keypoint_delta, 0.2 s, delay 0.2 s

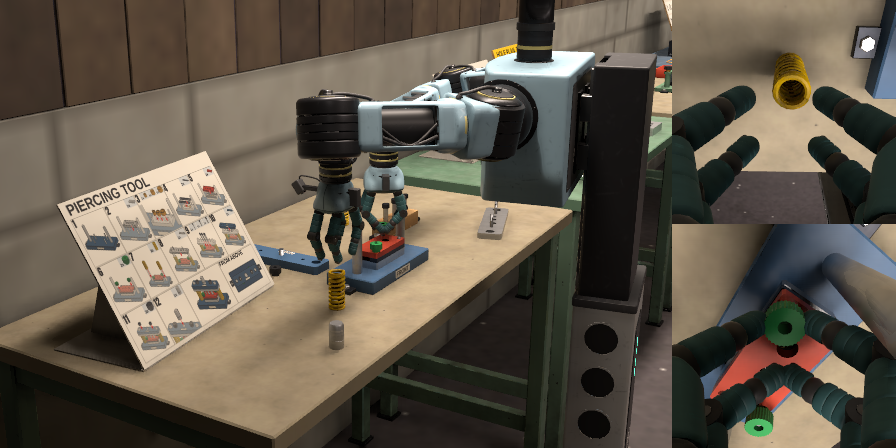R 95 575 1806, 0 100 0, 100 0 5, 18, tips 19 -16 130, 19 17 130, -19 5 126, -19 -5 126. L -3 546 1571, 1 100 0, 52 0 85, 33, tips 19 25 131, 19 -25 131, -19 -25 131, -19 25 131. Base. Camera 665, 0 30 95, 100 1 0

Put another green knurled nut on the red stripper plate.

R495504501513501508482501491t500524488i500461476m500477484r500524484 L500500500502500504497500496t500500500i500500500m500500500r500500500 B500500500
